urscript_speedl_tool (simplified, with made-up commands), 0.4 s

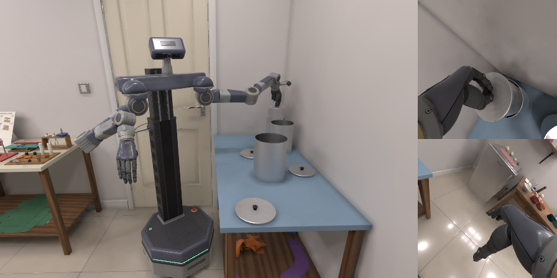R -324 434 830, 0 100 0, 25 0 -97, 96, tips 15 -12 123, 21 106 124, 4 106 125, -13 107 122, -28 104 102. L 523 331 1714, -4 100 -4, -50 -5 -86, 8, tips 15 -35 123, 23 -54 123, 6 -62 124, -10 -43 56, -22 -41 51. Base. Camera 1378, -1 33 94, 100 3 0

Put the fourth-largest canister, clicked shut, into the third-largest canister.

right: speedl(in_tool([0.000, 0.000, 0.000, 0.00, 0.00, 0.00]), a=5)
right: rq_move(0)
right: set_thumb([0.000, 0.000, 0.000])
right: set_index([0.000, 0.000, 0.000])
right: set_middle([0.000, 0.000, 0.000])
right: set_ring([0.000, 0.000, 0.000])
right: set_little([0.000, 0.000, 0.000])
left: speedl(in_tool([0.004, -0.009, 0.171, 0.01, -0.02, 0.00]), a=5)
left: rq_move(255)
left: set_thumb([0.000, 0.000, 0.000])
left: set_index([0.000, 0.000, 0.000])
left: set_middle([0.000, 0.000, 0.000])
left: set_ring([0.000, 0.000, 0.000])
left: set_little([0.000, 0.000, 0.000])
set_base([0.000, 0.000, 0.000])
